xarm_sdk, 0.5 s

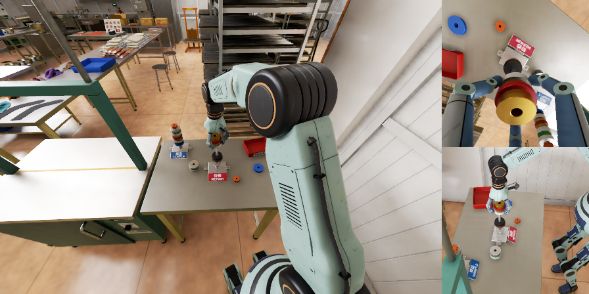R 536 26 221, 0 0 -100, 32 95 0, 51, tips 0 -33 147, 30 16 146, -29 17 146. Base. Camera 49 182 718, 65 -24 -72, -35 -94 0
arm.set_servo_cartesian([536.5, 26.4, 221.5, 179.8, -0.2, 161.3])
arm.set_gripper_position(308)
arm.move_thumb(0.0, -33.3, 146.5)
arm.move_index(29.9, 16.4, 146.5)
arm.move_middle(-29.1, 17.1, 146.4)
base.move(0.0, 0.0, 0.0)

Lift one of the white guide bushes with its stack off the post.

arm.set_servo_cartesian([503.5, 112.8, 205.2, 179.9, -0.5, 161.3])
arm.set_gripper_position(220)
arm.move_thumb(0.0, -10.3, 137.9)
arm.move_index(2.6, 1.2, 133.7)
arm.move_middle(-2.7, 1.4, 133.8)
